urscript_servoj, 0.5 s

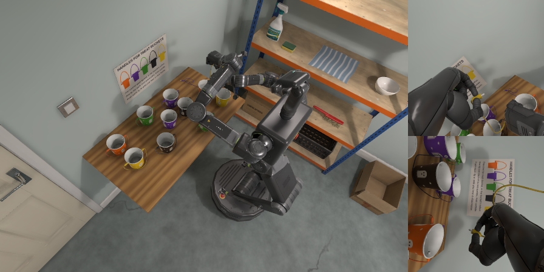R joints 57 36 -55 124 15 -79 -1, 530 -121 1042, 69 -38 -61, 58 80 15, 0, tips 18 37 105, 19 55 108, 7 45 63, -10 43 56, -22 42 51. L joints 102 12 -64 99 50 -95 66, 500 -55 1235, 32 -12 -94, -93 18 -33, 0, tips 18 -36 107, 19 -54 108, 7 -45 63, -10 -43 56, -22 -42 51. Torso joints 303. Base. Camera -73 806 2143, 29 -43 -85, -77 -64 7
servoj([1.0033, 0.6207, -0.9615, 2.1610, 0.2636, -1.3818, -0.0260]) # right
rq_move(255) # right
set_thumb([0.018, 0.037, 0.105]) # right
set_index([0.019, 0.055, 0.108]) # right
set_middle([0.007, 0.045, 0.063]) # right
set_ring([-0.010, 0.043, 0.056]) # right
set_little([-0.022, 0.042, 0.051]) # right
servoj([1.7788, 0.2083, -1.1124, 1.7264, 0.8756, -1.6637, 1.1583]) # left
rq_move(255) # left
set_thumb([0.018, -0.036, 0.107]) # left
set_index([0.019, -0.054, 0.108]) # left
set_middle([0.007, -0.045, 0.063]) # left
set_ring([-0.010, -0.043, 0.056]) # left
set_little([-0.022, -0.042, 0.051]) # left
set_torso([0.303])
set_base([0.000, 0.000, 0.0000])

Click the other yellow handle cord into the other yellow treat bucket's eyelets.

servoj([0.9555, 0.7712, -0.7145, 2.2137, 0.6303, -1.4750, 0.1260]) # right
set_thumb([0.020, 0.049, 0.098]) # right
set_index([0.022, 0.043, 0.100]) # right
set_middle([0.007, 0.045, 0.064]) # right
set_little([-0.022, 0.042, 0.052]) # right
servoj([1.6770, 0.2061, -1.1595, 1.9012, 0.7882, -1.6880, 1.3106]) # left
rq_move(254) # left
set_thumb([0.018, -0.049, 0.101]) # left
set_index([0.022, -0.039, 0.097]) # left
set_middle([0.007, -0.045, 0.064]) # left
set_little([-0.021, -0.041, 0.052]) # left
set_base([0.000, 0.000, 0.0005])
